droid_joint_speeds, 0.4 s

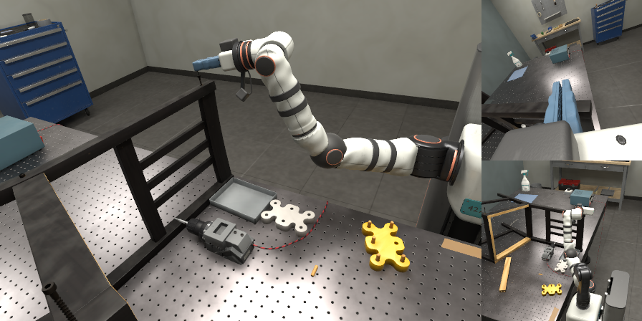R joints 102 50 60 -34 -77 8, 256 -700 381, 15 -97 -19, -99 -14 -6, 3. Torso joints 509. Camera 876 -182 627, -68 -47 -56, -51 86 -10

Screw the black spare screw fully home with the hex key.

[0.53, -0.28, -1.39, -1.66, 0.20, 1.19, 1.00, 0.000]
